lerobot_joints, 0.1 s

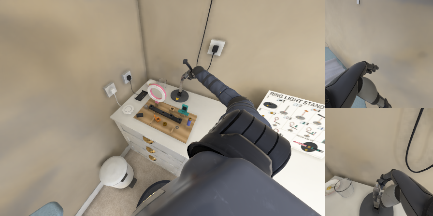R joints 8 62 2 73 39 -46 76, 557 -677 192, 54 17 -83, 32 -95 1, 14, tips 15 33 124, 24 62 125, 7 62 125, -11 43 56, -22 42 51. L joints 72 117 -69 135 45 -53 133, 428 500 429, 76 -21 -62, -26 -96 0, 96, tips 15 12 123, 21 -106 124, 4 -106 125, -13 -107 122, -28 -104 102. Torso joints 797. Base. Head -42 49. Camera 108 -52 705, 48 -43 -76, -67 -74 0
{"right_j1.pos": 8.3, "right_j2.pos": 61.5, "right_j3.pos": 1.8, "right_j4.pos": 73.4, "right_j5.pos": 39.1, "right_j6.pos": -46.0, "right_j7.pos": 75.7, "right_grip.pos": 15, "right_thumb_x.pos": 14.7, "right_thumb_y.pos": 32.7, "right_thumb_z.pos": 124.1, "right_index_x.pos": 23.6, "right_index_y.pos": 62.1, "right_index_z.pos": 125.4, "right_middle_x.pos": 6.8, "right_middle_y.pos": 62.2, "right_middle_z.pos": 125.0, "right_ring_x.pos": -10.5, "right_ring_y.pos": 43.0, "right_ring_z.pos": 55.7, "right_little_x.pos": -22.2, "right_little_y.pos": 42.2, "right_little_z.pos": 50.7, "left_j1.pos": 71.9, "left_j2.pos": 117.3, "left_j3.pos": -68.7, "left_j4.pos": 135.3, "left_j5.pos": 45.2, "left_j6.pos": -52.9, "left_j7.pos": 133.2, "left_grip.pos": 100, "left_thumb_x.pos": 15.0, "left_thumb_y.pos": 12.0, "left_thumb_z.pos": 123.1, "left_index_x.pos": 21.1, "left_index_y.pos": -105.7, "left_index_z.pos": 124.2, "left_middle_x.pos": 4.0, "left_middle_y.pos": -106.2, "left_middle_z.pos": 125.3, "left_ring_x.pos": -12.5, "left_ring_y.pos": -106.9, "left_ring_z.pos": 121.5, "left_little_x.pos": -28.2, "left_little_y.pos": -104.4, "left_little_z.pos": 102.2, "t1.pos": 796.8, "forward.pos": 0.0, "left.pos": 0.0, "turn_left.pos": 0.0, "pan.pos": -41.9, "tilt.pos": 49.4}

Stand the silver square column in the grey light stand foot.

{"right_j1.pos": 7.7, "right_j2.pos": 61.1, "right_j3.pos": 2.1, "right_j4.pos": 73.4, "right_j5.pos": 38.9, "right_j6.pos": -45.2, "right_j7.pos": 75.8, "right_grip.pos": 1, "right_thumb_x.pos": 17.8, "right_thumb_y.pos": 55.2, "right_thumb_z.pos": 115.5, "right_index_x.pos": 21.8, "right_index_y.pos": 50.2, "right_index_z.pos": 121.4, "right_middle_x.pos": 6.0, "right_middle_y.pos": 51.8, "right_middle_z.pos": 120.2, "right_ring_x.pos": -10.7, "right_ring_y.pos": 43.3, "right_ring_z.pos": 55.6, "right_little_x.pos": -21.5, "right_little_y.pos": 41.3, "right_little_z.pos": 51.5, "left_j1.pos": 71.9, "left_j2.pos": 117.3, "left_j3.pos": -68.7, "left_j4.pos": 135.3, "left_j5.pos": 45.2, "left_j6.pos": -52.8, "left_j7.pos": 133.2, "left_grip.pos": 100, "left_thumb_x.pos": 15.0, "left_thumb_y.pos": 11.9, "left_thumb_z.pos": 123.1, "left_index_x.pos": 21.1, "left_index_y.pos": -105.6, "left_index_z.pos": 124.2, "left_middle_x.pos": 4.0, "left_middle_y.pos": -106.2, "left_middle_z.pos": 125.3, "left_ring_x.pos": -12.6, "left_ring_y.pos": -106.9, "left_ring_z.pos": 121.5, "left_little_x.pos": -28.2, "left_little_y.pos": -104.3, "left_little_z.pos": 102.2, "t1.pos": 796.9, "forward.pos": 0.2, "left.pos": 0.0, "turn_left.pos": 0.0, "pan.pos": -41.9, "tilt.pos": 49.4}
